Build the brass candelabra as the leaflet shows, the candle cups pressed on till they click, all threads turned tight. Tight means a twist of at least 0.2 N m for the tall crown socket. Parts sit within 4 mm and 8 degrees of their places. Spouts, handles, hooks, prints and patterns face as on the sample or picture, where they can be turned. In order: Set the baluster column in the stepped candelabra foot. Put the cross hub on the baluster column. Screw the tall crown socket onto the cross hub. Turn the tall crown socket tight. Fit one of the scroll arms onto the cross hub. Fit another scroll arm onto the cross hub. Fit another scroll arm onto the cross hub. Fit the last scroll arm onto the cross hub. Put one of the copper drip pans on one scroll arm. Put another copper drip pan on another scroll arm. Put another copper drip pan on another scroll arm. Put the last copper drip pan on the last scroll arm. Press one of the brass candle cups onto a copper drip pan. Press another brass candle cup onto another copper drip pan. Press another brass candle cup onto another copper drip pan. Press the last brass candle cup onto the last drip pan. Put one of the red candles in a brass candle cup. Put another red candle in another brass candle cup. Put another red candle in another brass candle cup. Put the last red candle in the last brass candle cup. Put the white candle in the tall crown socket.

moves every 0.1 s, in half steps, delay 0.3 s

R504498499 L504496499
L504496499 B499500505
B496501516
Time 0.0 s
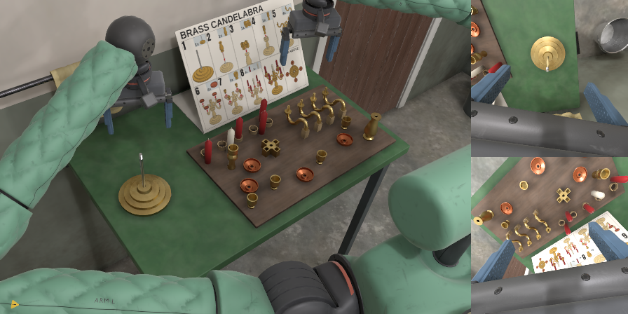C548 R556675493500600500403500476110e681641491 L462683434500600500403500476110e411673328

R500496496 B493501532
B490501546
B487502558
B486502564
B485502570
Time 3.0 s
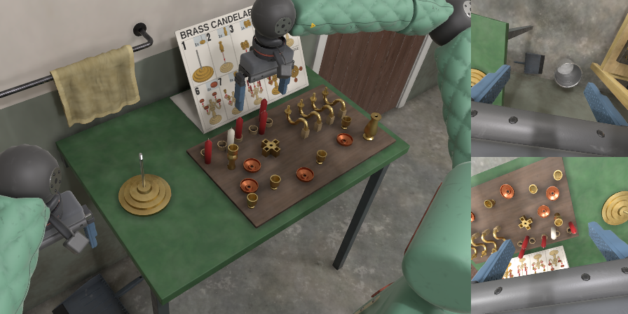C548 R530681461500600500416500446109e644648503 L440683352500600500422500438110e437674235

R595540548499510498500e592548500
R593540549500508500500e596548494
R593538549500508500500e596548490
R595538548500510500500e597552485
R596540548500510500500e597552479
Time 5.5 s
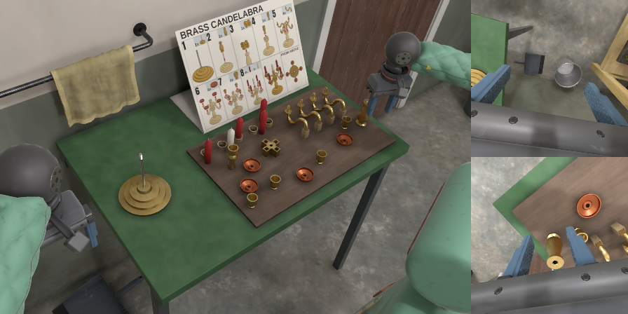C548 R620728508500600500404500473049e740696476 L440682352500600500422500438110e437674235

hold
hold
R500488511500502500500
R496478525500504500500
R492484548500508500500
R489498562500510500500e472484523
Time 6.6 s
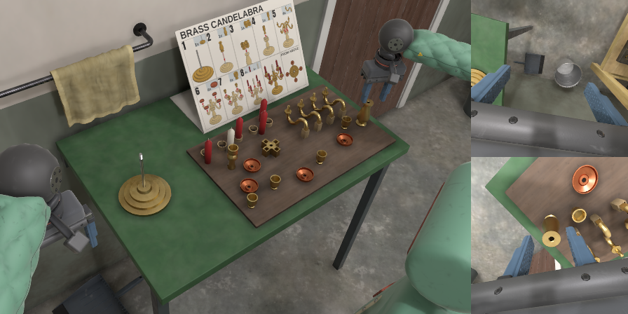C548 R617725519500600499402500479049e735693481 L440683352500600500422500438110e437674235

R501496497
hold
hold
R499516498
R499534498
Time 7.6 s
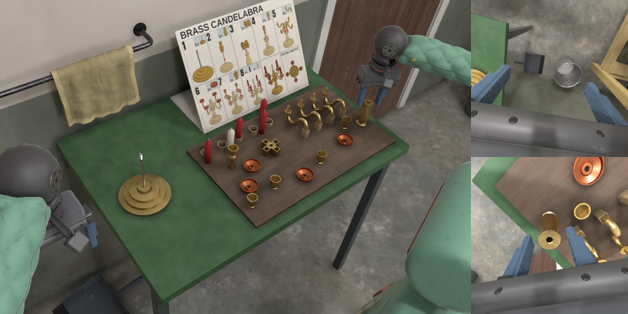C548 R616734523500600500402500481049e735695481 L440682352500600500422500438110e437674235

R499496498500500500475
R501496497500500500500
hold
R502498499
hold
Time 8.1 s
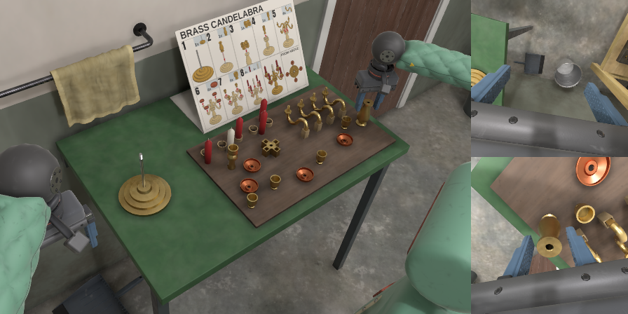C548 R616737523500600500402500480049e735695481 L440682352500600500422500438110e437674235

hold
hold
R502498499500500500504
hold
hold
hold
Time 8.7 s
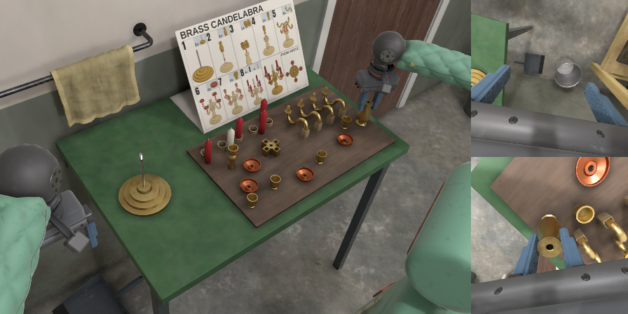C548 R616737523500600500402500480031e735696480 L440682352500600500422500438110e437674235

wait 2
R497474497
R492448495
R470426483
R447418473
R424434462e434458546
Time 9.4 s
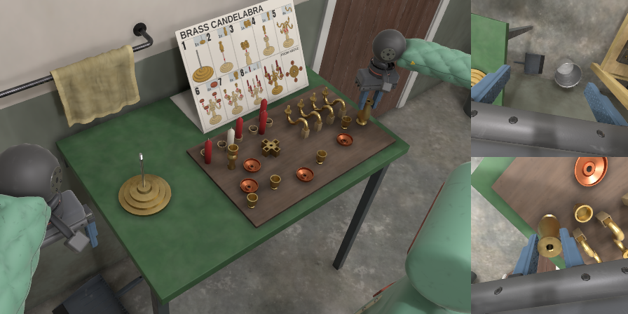C548 R616734523500600500402500480031e735695481 L440682352500600500422500438110e437674235

R409454455
R404468452
R401472451
R401474451500500500500e405460548
R404474452e405462544
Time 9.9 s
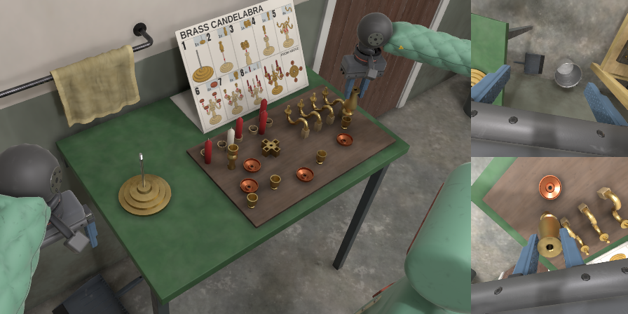C548 R598719514500600500402500480031e722687489 L440683352500600500422500438110e437674235

R405474452e406466539
R405476452e400464535
R401474451e393464533
R402474453e389466528
R406476454e393470522
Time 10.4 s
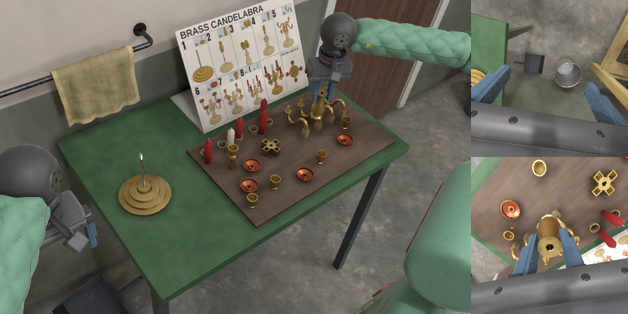C548 R572714501500600500402500480031e699678501 L440683352500600500422500438110e437674234

R406474454e394470518
R404474452e388470514
R404474452e386474510
R406476454e386474504
R406474454e389474499
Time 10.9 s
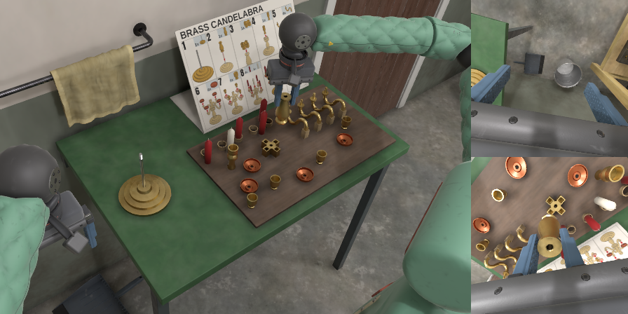C548 R547708490500600500402500480031e672668507 L440683352500600500422500438110e437674234

R406474454e389476494
R404474454e385478489
R406474454e387480484
R406474454e388482480
R406474454e388482475
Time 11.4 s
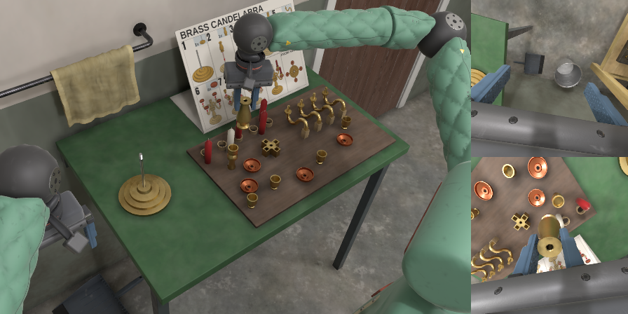C548 R520703477500600500402500480031e643660507 L440683352500600500422500438110e437674234

R406474454e389484471
R406474454e389486466
R404474454e387488461
R406474454e390490455
R404474452e390494451
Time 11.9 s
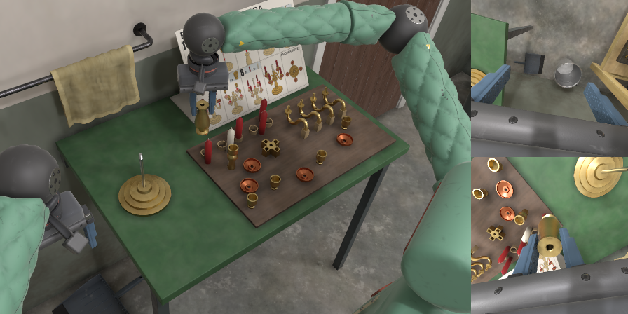C548 R491697463500600500402500480031e615654501 L440683352500600500422500438110e437674234

R411478456e396496449
R419486460e403502451
R443506472e427512465
R468522484e453520481
R490516497
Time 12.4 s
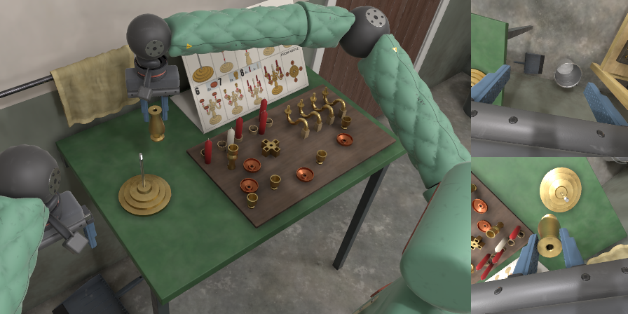C548 R468692452501600500402501480031e588650490 L440683352500600500422500438110e437673235

R500502500
hold
hold
hold
hold
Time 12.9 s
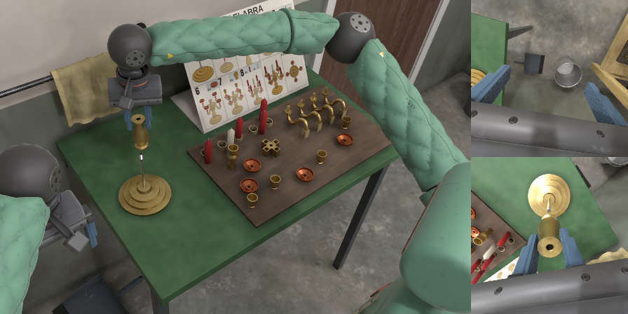C548 R459696448500600500402500480031e580652486 L440683352500600500422500438110e437673235

R504496500
R507496502
hold
hold
hold
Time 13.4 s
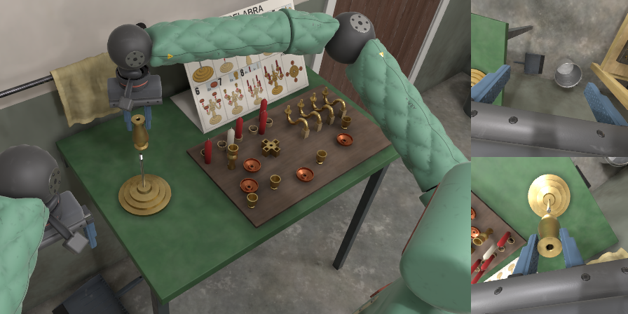C548 R459696448500600500402500480031e580652486 L440683352500600500422500438110e437673235

hold
R502494495
R503494490
R502494489
R502494489
R502494489
R502494489
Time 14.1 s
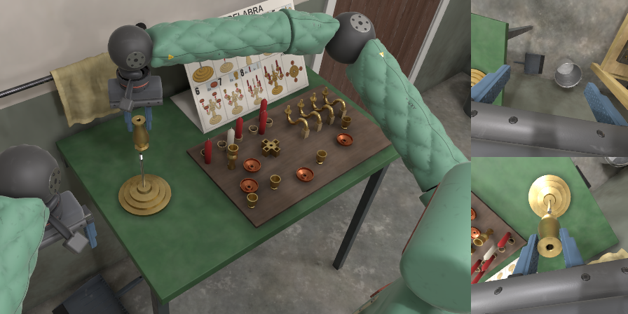C548 R459696447500600500402500480031e580652486 L440683352500600500422500438110e437673235

R503496490
R503498490
R504500492
R503502497
R504504499
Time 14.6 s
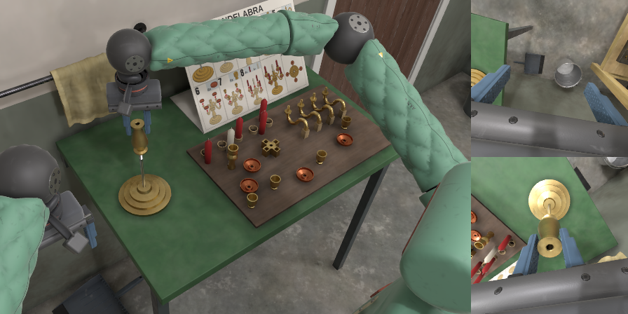C548 R459697444500600500402500480031e579652485 L440683352500600500422500438110e437673235

R504506499
R504506499
R504506499
R503504501
R503504501
